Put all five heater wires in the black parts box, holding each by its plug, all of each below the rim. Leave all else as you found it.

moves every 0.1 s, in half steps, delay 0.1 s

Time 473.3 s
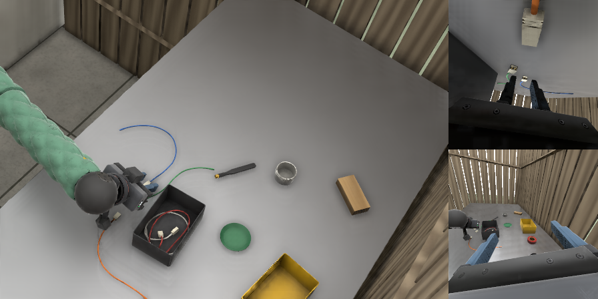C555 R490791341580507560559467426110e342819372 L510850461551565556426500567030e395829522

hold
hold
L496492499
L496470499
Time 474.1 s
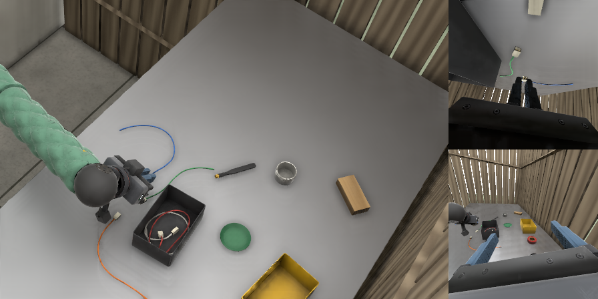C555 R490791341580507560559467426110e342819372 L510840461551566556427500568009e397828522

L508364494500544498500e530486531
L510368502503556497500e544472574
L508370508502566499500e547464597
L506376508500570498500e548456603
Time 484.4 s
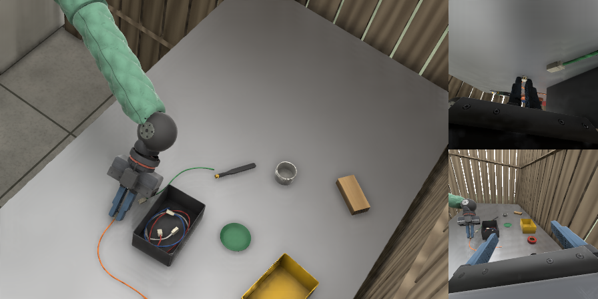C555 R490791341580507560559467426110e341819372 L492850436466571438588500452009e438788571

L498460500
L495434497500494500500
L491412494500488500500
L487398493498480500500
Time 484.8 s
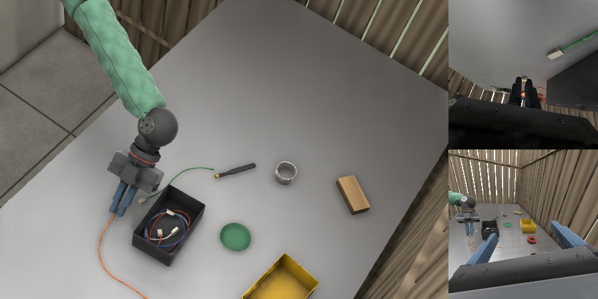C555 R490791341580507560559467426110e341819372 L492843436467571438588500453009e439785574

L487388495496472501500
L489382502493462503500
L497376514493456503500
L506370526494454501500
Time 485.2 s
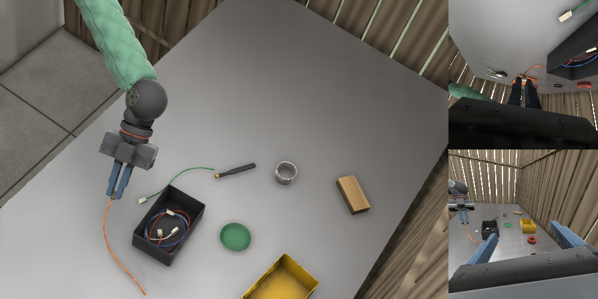C555 R490791341580507560559467426110e341819372 L490822435479569431596500471009e439777583

L517370533494454501500
L526376537492456500500e493446548
L537380537492454498500e491456539
L544400531494454499500e489482520
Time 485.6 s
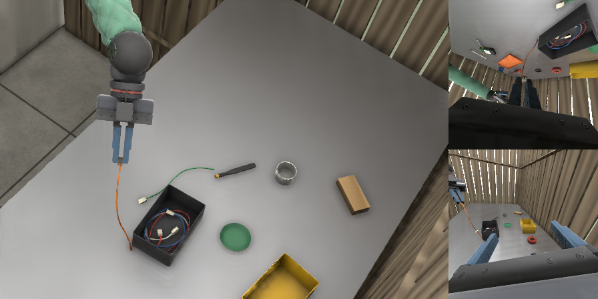C555 R490791341580507560559467426110e341819372 L494796441503566425600500503009e437763596

L549418520494454499500
L551444503494458499500
L553460492495464497500
L550476487497474497500
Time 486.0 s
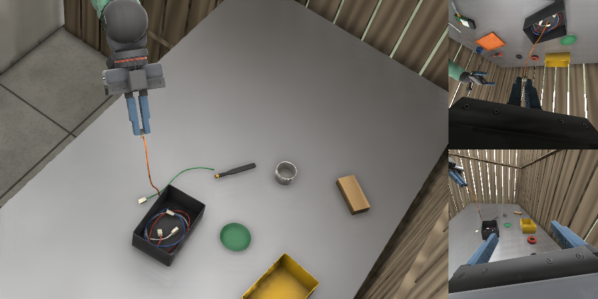C555 R490791341580507560559467426110e341819372 L504779446527563427594500535009e435762598

L540486487499482498500
L520492492
hold
hold
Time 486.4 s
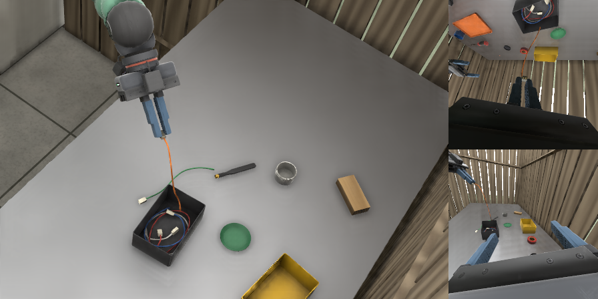C555 R491792341580507560559467426110e341819372 L513776443537561431588500547009e437768592

L494496501500500500500
hold
hold
hold
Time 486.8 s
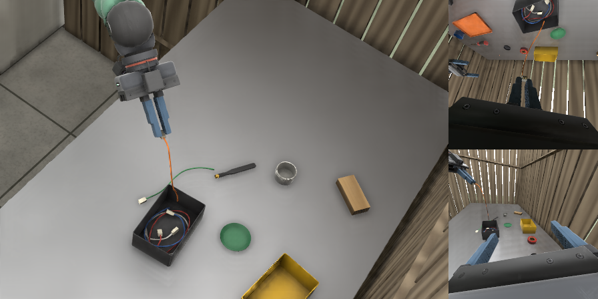C555 R490791341580507560559467426110e341819372 L512776443537561430588500547009e437769592

hold
hold
hold
hold
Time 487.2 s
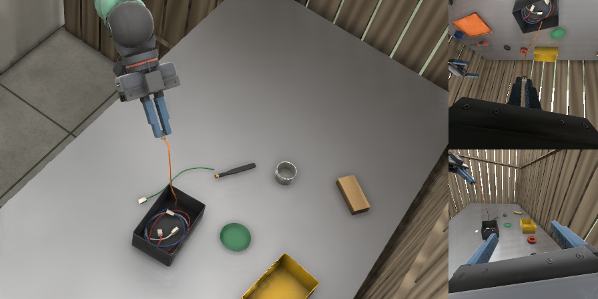C555 R490791341580507560559467426110e341819372 L513776443537561430588500547009e437769592

hold
hold
hold
hold
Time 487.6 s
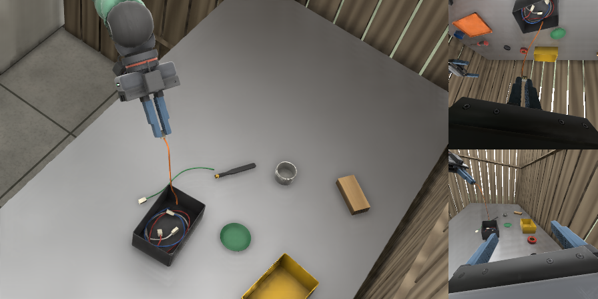C555 R490791341580507560559467426110e341819372 L512776443537561430588500547009e437769592

hold
hold
hold
hold
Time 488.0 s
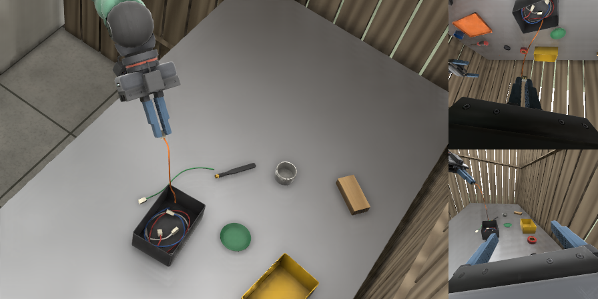C555 R490791341580507560559467426110e341819372 L513776443537561430588500547009e437769592

hold
hold
hold
hold
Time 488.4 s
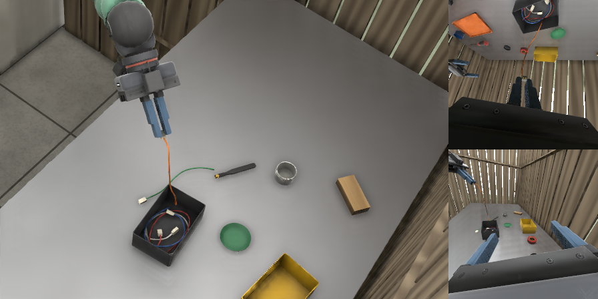C555 R490791341580507560559467426110e341819372 L512776443537561430588500547009e437769592

hold
hold
hold
hold
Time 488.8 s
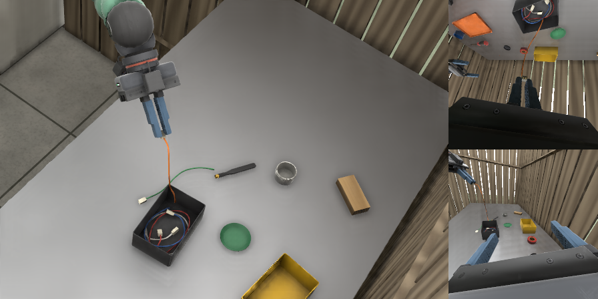C555 R490791341580507560559467426110e341819372 L513776443537561430588500547009e437769592

L508508502502498500500
L518524504503494503500
L523556505505492503500
L519584506507492504500
L502604509507494506500
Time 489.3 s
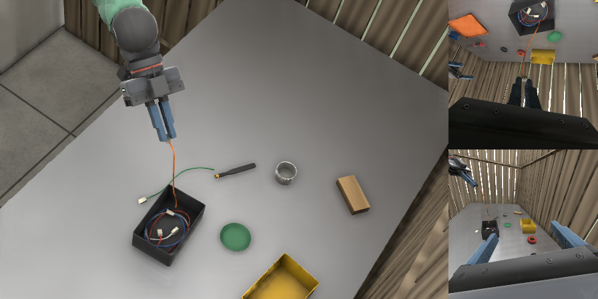C555 R490791341580507560559467426110e341819372 L517784444539564434586500550009e436772590

L488606507506498510500
L481598504504502511500e485532484
L484592498503502513500e488534479
L489582495500492510500
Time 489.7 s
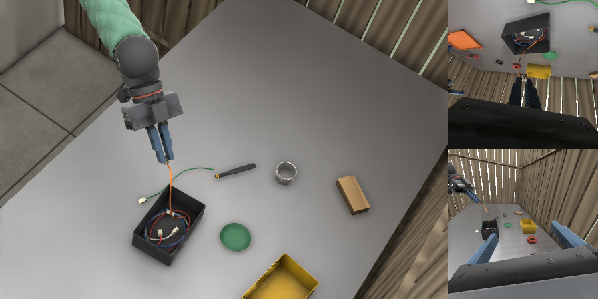C555 R490791341580507560559467426110e341819372 L515806445534569436586504551009e431778588

L496570493498482508500
L499564487503474505500
L504556482509474504500
L509552478516476510500
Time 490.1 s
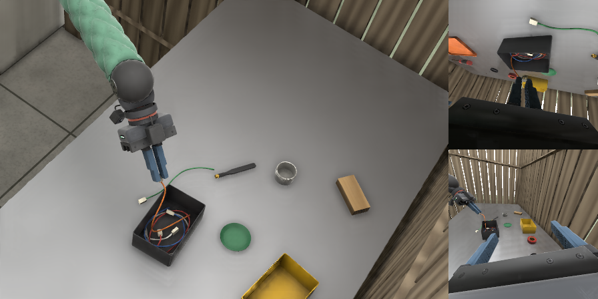C555 R490791341580507560559467426110e341819372 L515821443538572442578509562009e425791580

L512548476521480517500
L514546476519484523500
L514548476517490524500
L512556474515494522500
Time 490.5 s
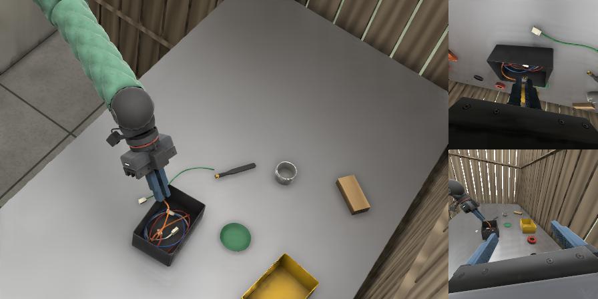C555 R490791341580507560559467426110e341819372 L518831439537581455569509572009e429796569

L509564469516496520500
L504558472513496513500
L501538480508498508500
L496518491505500503500
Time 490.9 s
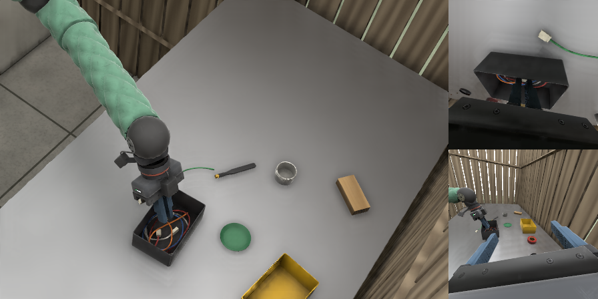C555 R491792341580507560559467426110e341819372 L520845433525590466565510575009e435801555

L497504497
hold
L498496500
hold
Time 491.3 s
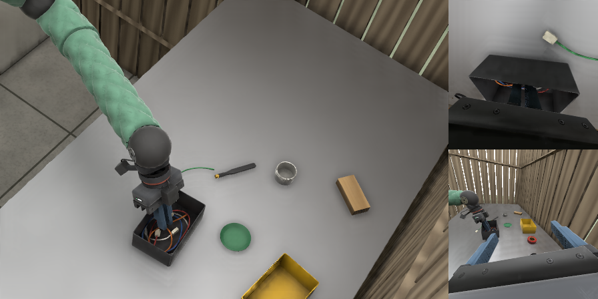C555 R490791341580507560559467426110e341819372 L520847432524591467565510575009e435801554

hold
hold
hold
hold
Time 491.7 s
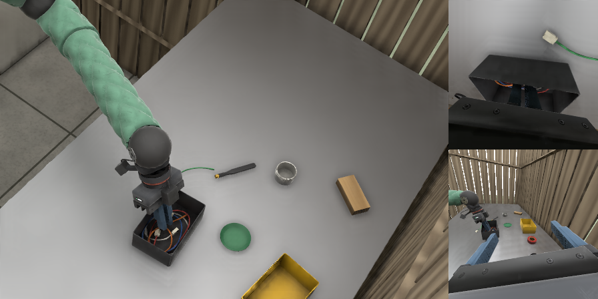C555 R490791341580507560559467426110e341819372 L520847432524591467565510575009e435801554

hold
hold
hold
hold
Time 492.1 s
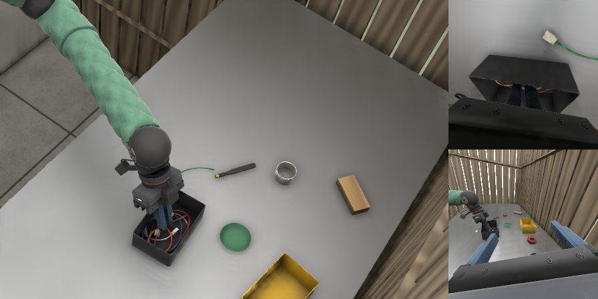C555 R490791341580507560559467426110e341819372 L520847432524591467565510575009e435801554

hold
L498496500500500500513
hold
hold
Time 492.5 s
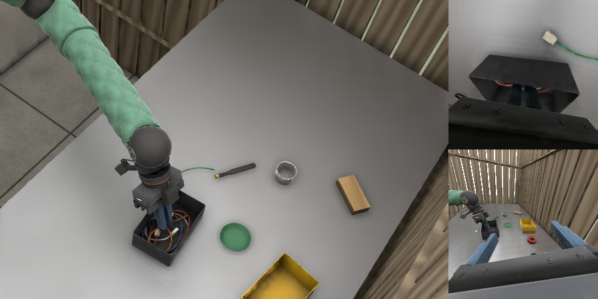C555 R490791341580507560559467426110e341819372 L520847432524591467565510575009e435801554

hold
hold
hold
L495488503
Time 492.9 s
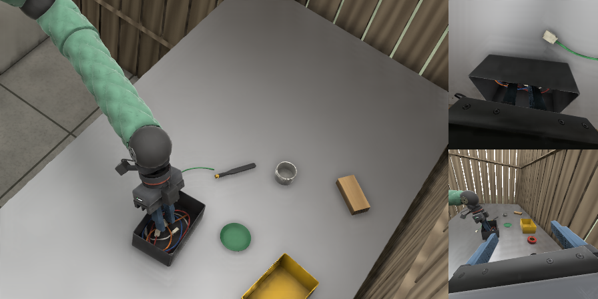C555 R490791341580507560559467426110e341819372 L520847432524591467565510575022e435801554

L493474504
L490456510499494498508
L484440517497486495500
L476436525496472491500
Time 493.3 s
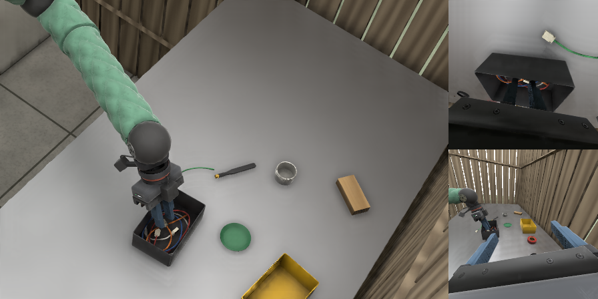C555 R490791341580507560559467426110e341819372 L519841433526591467563510577022e434800557

L469442530495458487500
L464454533494442482500e433546495
L464468533493432478500
L465486529498426475500
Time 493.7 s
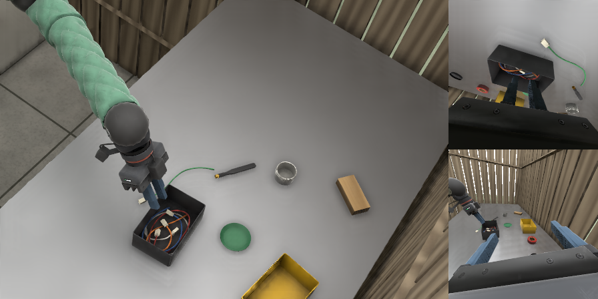C555 R490791341580507560559467426110e341819372 L513830440545586475535509593027e421807559

L469500526502426474500
L475516521506426475500
L477534519512424476500e444558403
L482540516515430479500
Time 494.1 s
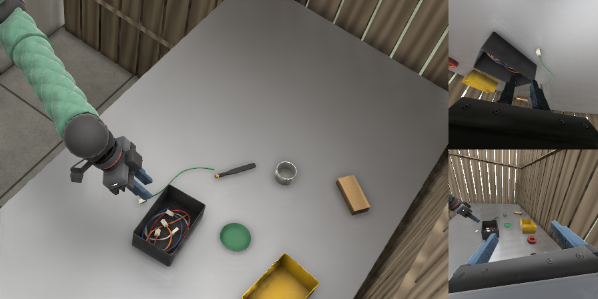C555 R490791341580507560559467426110e342819372 L508831445564576505486506599030e407820544

L482538514515436481500
L484530509514448485500
L487520503510464490500
L491510502507480496500
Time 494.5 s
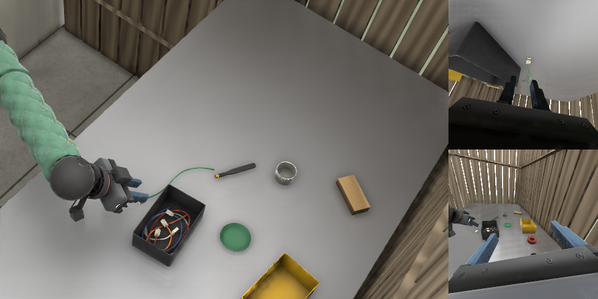C555 R490791341580507560559467426110e342819372 L505839448564567539447501585030e401825529

hold
hold
hold
L503508503
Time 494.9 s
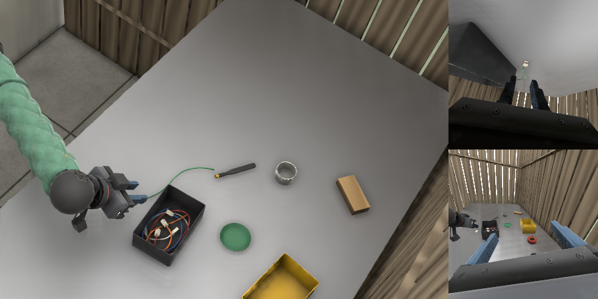C555 R490791342580507560559467426110e341819372 L505840448562565543443500582030e401826528

L511522507500502500500e510496502
L514536509e509496506
L512540509
L507534506500502500500
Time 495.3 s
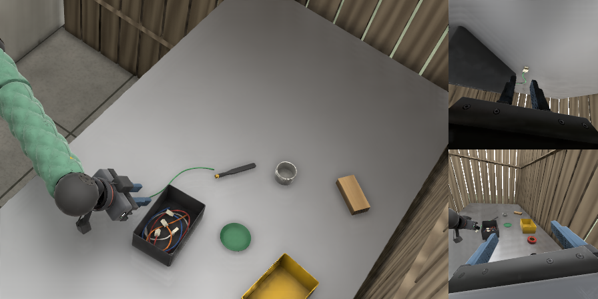C555 R490791341580507560559467426110e341819372 L508847450562565543444500583030e401825529

L501518502499502498470
L498506500
L496500499500500500500
hold
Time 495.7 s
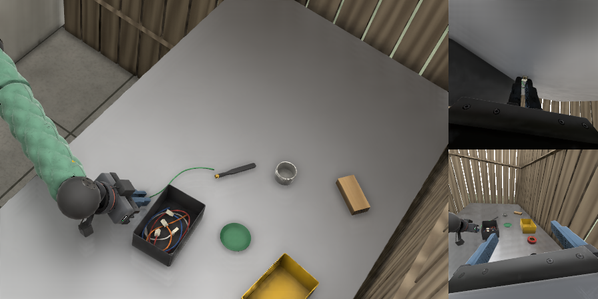C555 R490791341580507560559467426110e341819372 L508850450563565542444500583009e401825530

L496494499
L496472501
L493442503
L493410504500504500500e528492504
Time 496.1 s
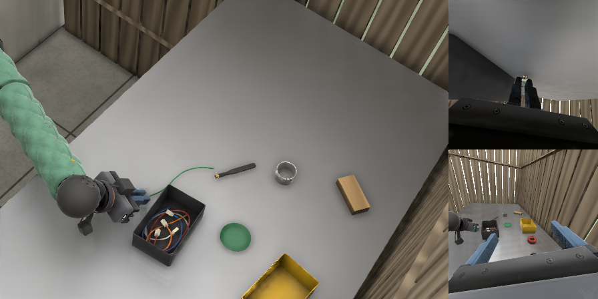C555 R490791341580507560559467426110e342819372 L508847450563565542444500583009e401825530

L495388505500508498500e539486511
L501374504500516498500e545480521
L503370503500524498500e548476525
L502372500502532499500e551470536
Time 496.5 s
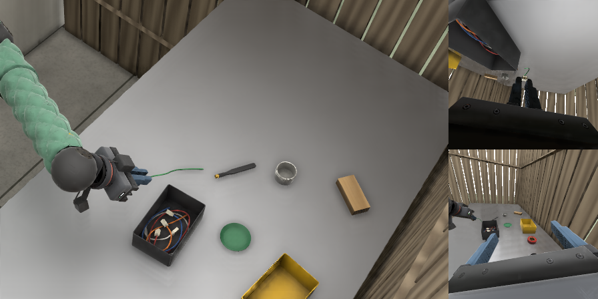C555 R490791341580507560559467426110e342819372 L508824451567565536452500588009e406823533

L499382494503536497500e551470536
L494392480501538496500e548470532
L485414466501538496500
L481432450501538496500
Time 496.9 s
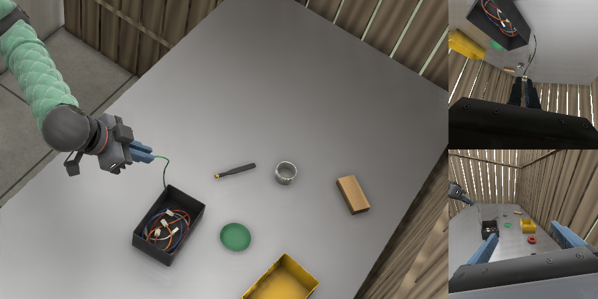C555 R490791341580507560559467426110e341819372 L507802448575563519475500597009e415817542

L477446441501538496500
L476456443500536498500
L477466448500532498500e527486500
L479476458499522498500e522492495
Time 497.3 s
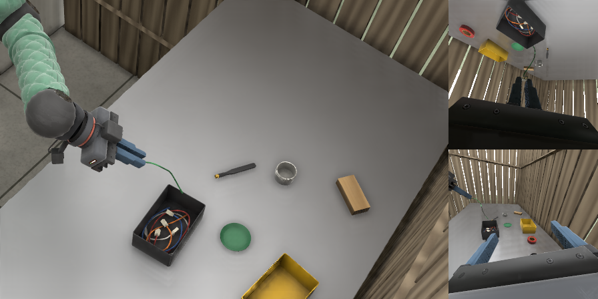C555 R490791341580507560559467426110e341819372 L503792437579562500501499600009e421814544

L482484471498514500500
L488490483
hold
hold
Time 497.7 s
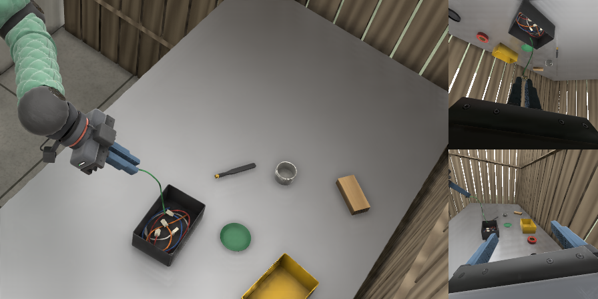C555 R490791341580507560559467426110e341819372 L501789432578562492510500600009e424813543

hold
hold
hold
hold
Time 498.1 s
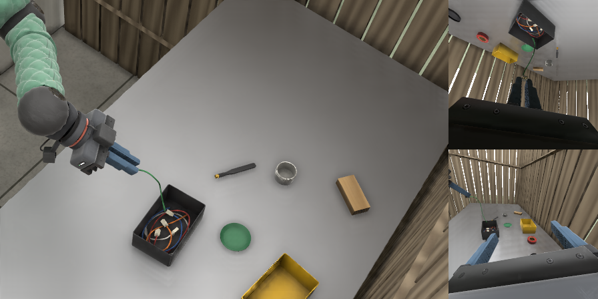C555 R490791341580507560559467426110e341819372 L501789432578562492510500600009e424813543

hold
hold
hold
hold
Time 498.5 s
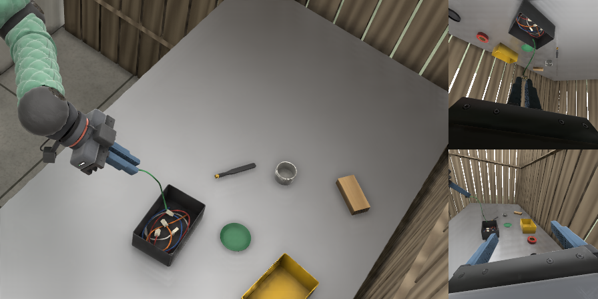C555 R490791341580507560559467426110e341819372 L501789432578562492510500600009e424813543

hold
hold
hold
hold
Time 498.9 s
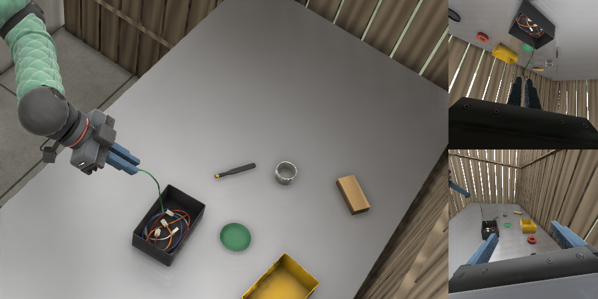C555 R490791341580507560559467426110e341819372 L501789432578562492510500600009e424813543

hold
hold
hold
hold
hold
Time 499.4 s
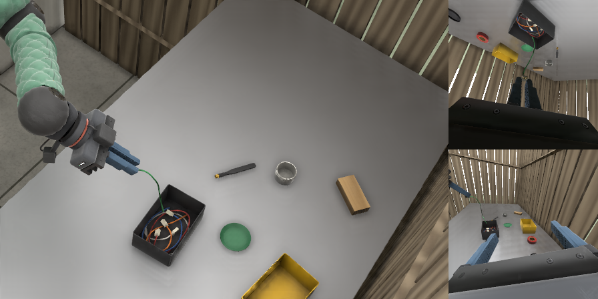C555 R490791341580507560559467426110e341819372 L501789432578562492510500600009e424813543

L498510501502504500500
L501526504501506502500
L503554503503504505500
L504576499503500505500e483506504
L510590494506494501500e481512494
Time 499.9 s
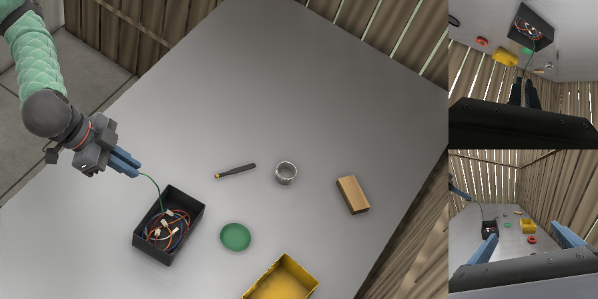C555 R490791341580507560559467426110e341819372 L502795433577563491512499599009e422813546

L516594493506490499500e481514483
L524590493504490499500e485516476
L530588493503492505500e492514472
L536578488497494512500e501510467
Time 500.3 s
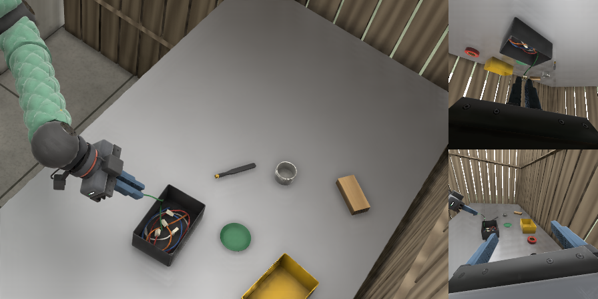C555 R490791341580507560559467426110e342819372 L506817431577564498506495600009e417816543

L539568484494498519500
L539558482490506518500
L539558484490512516500
L534560487494520519500
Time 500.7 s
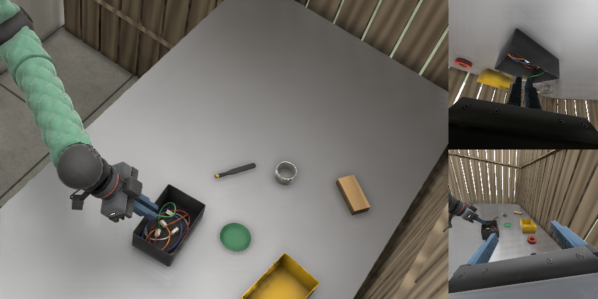C555 R490792341580507560559467426110e341819372 L514830428570572496506500600009e417817540

L528562486497524522500
L524552483497526524500
L523538481495524521500e547478492
L518516484494518515500e541482493
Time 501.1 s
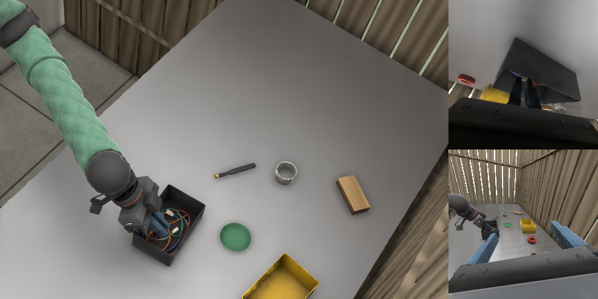C555 R490791341580507560559467426110e341819372 L521843425557581484521505598009e422814540

L511504486495512511500e527488488
L504498493
hold
hold
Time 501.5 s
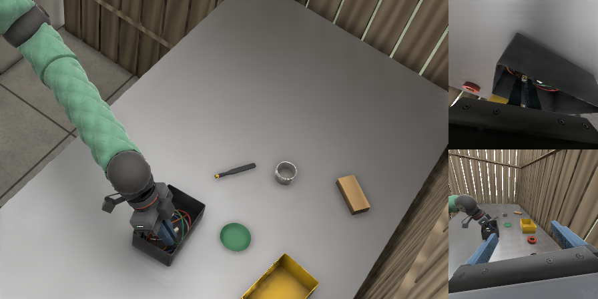C555 R490791341580507560559467426110e341819372 L524846422548585477529510595009e427811540

hold
L498496500500500500513
hold
hold
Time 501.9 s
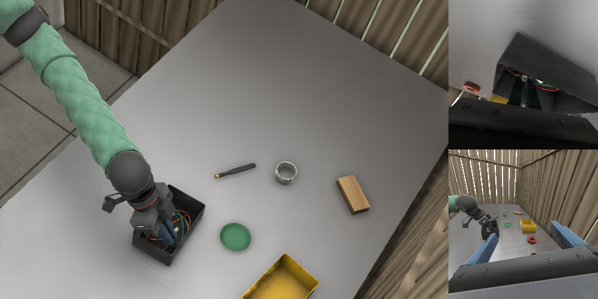C555 R490791341580507560559467426110e341819372 L524846422548585477529510595009e427811540

hold
L496494501
L491480504
L484462507500502498500
